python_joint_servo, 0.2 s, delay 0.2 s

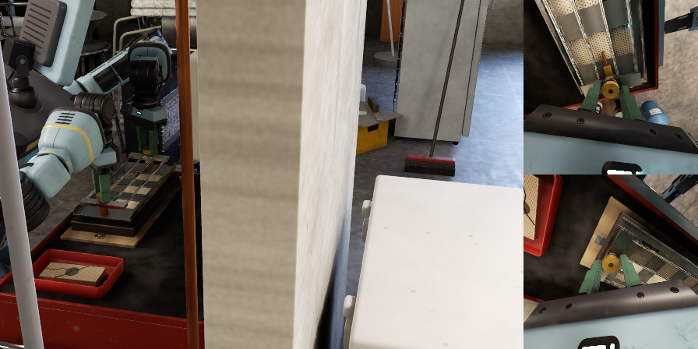R joints 129 36 -71 121 -70 106 -134, 379 -132 106, 1 1 -100, -69 73 0, 35. L joints 154 43 -100 123 120 -88 140, 376 163 106, -1 -1 -100, -89 46 0, 35. Torso joints 385. Base. Camera 1052 -1462 798, -20 89 -40, 98 22 1
right.servo_j([2.247, 0.628, -1.237, 2.115, -1.213, 1.854, -2.335])
right.gripper.move(0.035)
left.servo_j([2.696, 0.756, -1.747, 2.150, 2.098, -1.544, 2.445])
left.gripper.move(0.035)
torso.move(0.385)
base.move(0.000, 0.000, 0.000)

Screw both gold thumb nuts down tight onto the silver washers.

right.servo_j([2.237, 0.626, -1.224, 2.110, -1.215, 1.864, -2.520])
right.gripper.move(0.015)
left.servo_j([2.730, 0.749, -1.787, 2.144, 2.113, -1.524, 2.609])
left.gripper.move(0.015)
